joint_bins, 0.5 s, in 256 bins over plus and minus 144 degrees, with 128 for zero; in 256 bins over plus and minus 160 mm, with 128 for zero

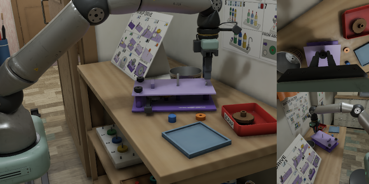R joints 29 46 37 61 -26 81 -153, 668 -116 902, -1 0 -100, -40 -91 1, 25. Torso joints 354. Base. Camera 128 -935 1214, 32 88 -35, 93 -36 -5

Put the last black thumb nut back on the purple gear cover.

128 128 128 128 128 127 128 0 128 128 128 128
